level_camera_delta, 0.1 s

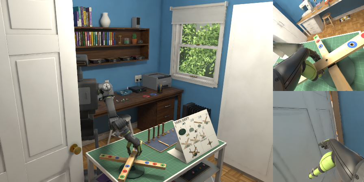R -653 351 1290, 67 50 -55, -47 -29 -83, 96, tips 15 -12 123, 21 106 124, 4 106 125, -13 107 122, -28 104 102. L -10 788 1235, -3 100 -5, -97 -1 26, 29, tips 16 -24 124, 24 -68 125, 7 -68 125, -10 -43 56, -22 -42 51. Base. Camera 886, 0 27 96, 100 -1 0

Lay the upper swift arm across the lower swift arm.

R500500500 L501500503500500500485t506456479i497525491m498521491r500501501l501501501 B500500500
